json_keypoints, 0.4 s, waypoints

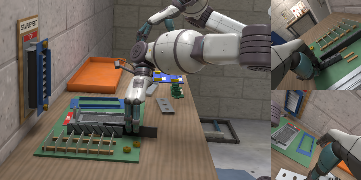R 700 -17 258, 0 0 -100, 100 0 0, 119, tips 21 -14 152, 30 130 154, 6 130 155. L 781 340 42, 0 4 -100, -8 -100 -4, 4, tips 21 -44 153, 30 -68 155, 6 -69 154. Base. Camera 757 1595 512, 2 -96 -26, -100 -3 5
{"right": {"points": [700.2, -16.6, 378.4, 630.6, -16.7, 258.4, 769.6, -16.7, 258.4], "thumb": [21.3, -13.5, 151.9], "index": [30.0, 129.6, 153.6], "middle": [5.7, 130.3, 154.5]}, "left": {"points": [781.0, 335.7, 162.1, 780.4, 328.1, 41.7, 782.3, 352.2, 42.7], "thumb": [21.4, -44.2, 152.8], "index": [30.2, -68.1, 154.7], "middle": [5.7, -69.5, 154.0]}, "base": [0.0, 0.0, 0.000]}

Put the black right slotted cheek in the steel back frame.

{"left": {"points": [781.0, 335.6, 167.4, 780.5, 330.2, 47.1, 782.1, 350.1, 47.8], "thumb": [23.5, -62.8, 147.1], "index": [28.9, -55.6, 150.5], "middle": [5.9, -64.2, 152.2]}}
